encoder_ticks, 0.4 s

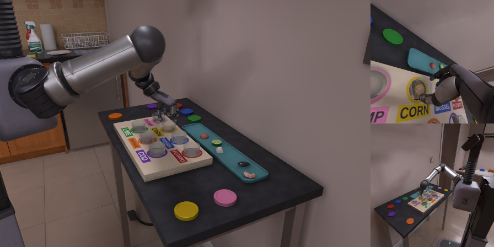R joints 119 32 53 113 75 84 -50, 486 -120 929, 0 0 -100, 62 -78 0, 25, tips 12 13 104, 12 65 105, 5 37 61, -8 34 54. Torso joints 757. Base. Camera -124 -900 1336, 61 69 -40, 74 -67 -2
3400,2409,2646,3337,2900,3009,1484,25,12,13,104,12,65,105,5,37,61,-8,34,54,757,0,0,2048

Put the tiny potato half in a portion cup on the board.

3395,2432,2630,3277,2903,3000,1449,26,12,13,104,12,66,105,5,37,62,-8,34,54,757,0,0,2048
